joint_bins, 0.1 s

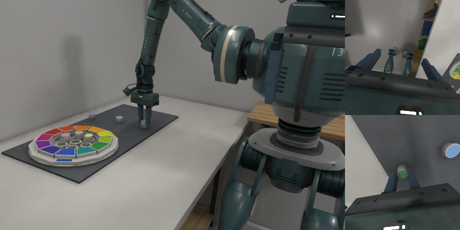R joints 1 131 -95 117 11 17 79, 24 -564 822, 0 3 -100, -4 -100 -3, 27. L joints 122 16 -99 75 -60 98 -121, 478 51 1126, 0 0 -100, 0 -100 0, 110. Torso joints 351. Base. Camera 874 62 1215, -82 -48 -32, -52 85 7

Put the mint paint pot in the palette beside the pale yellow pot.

123 135 133 130 129 133 131 0 128 128 128 128 128 128 128 255 128 128 128 128
